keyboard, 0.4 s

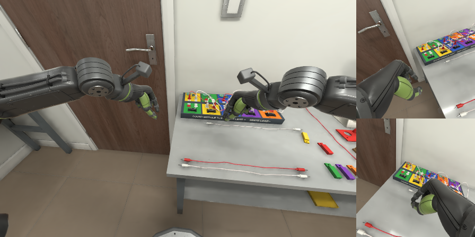R 169 310 351, -36 93 4, 11 0 99, 0, tips 14 41 123, 18 52 126, 6 44 68, -10 41 60, -22 40 55. L -80 304 370, 38 92 -3, -8 0 -100, 10, tips 15 -28 124, 15 -65 125, 7 -43 75, -10 -40 66, -22 -39 59. Base. Head 6 42. Camera 465, 0 67 74, 100 0 0

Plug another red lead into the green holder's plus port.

R> a16 f9 s11 j2 index 1 1 0 L> d9 f11 s13 e2 x4 thumb 0 -4 0 index 0 4 0
